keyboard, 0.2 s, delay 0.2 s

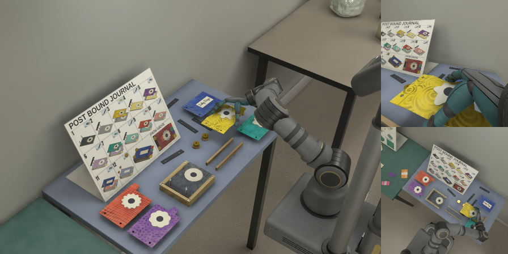R 171 1198 1483, -47 72 -52, -79 -8 60, 81, tips 13 -16 100, 18 91 103, 4 92 104. Base. Camera 1264, 2 64 76, 100 -4 0

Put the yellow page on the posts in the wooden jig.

> a19 r2 s40
